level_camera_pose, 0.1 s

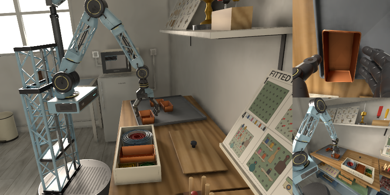R -31 541 1378, 3 100 1, 98 -3 17, 99, tips 0 -62 176, 30 60 178, 0 60 178, -30 60 178. Camera 604, -2 30 95, 100 6 0
R492635594503600501598497517099t500500500i500500500m500500500r500500500

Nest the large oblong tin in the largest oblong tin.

R492635594503600501598497517095t500503500i500499500m500498500r500498500
